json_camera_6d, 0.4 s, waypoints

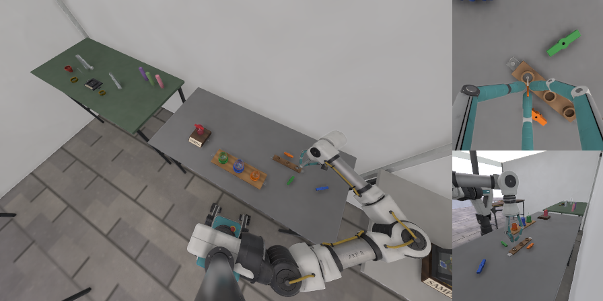R 457 84 909, 0 42 91, -94 -30 14, 8, tips 0 -11 199, 9 5 200, -9 5 200. Base. Camera 943, -1 -42 -91
{"arm": {"position": [0.457, 0.084, 0.909], "rotation": [-0.328, 0.857, -0.397, -0.945, -0.296, 0.141], "gripper": 0.008, "thumb": [0.000, -0.011, 0.199], "index": [0.009, 0.005, 0.200], "middle": [-0.009, 0.005, 0.200]}, "base": [0.000, 0.000, 0.000]}

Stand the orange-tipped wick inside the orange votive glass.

{"arm": {"position": [0.457, 0.084, 0.911], "rotation": [-0.328, 0.857, -0.396, -0.945, -0.297, 0.141], "gripper": 0.000, "thumb": [0.000, -0.004, 0.199], "index": [0.002, 0.002, 0.200], "middle": [-0.003, 0.002, 0.200]}, "base": [0.000, 0.000, 0.000]}
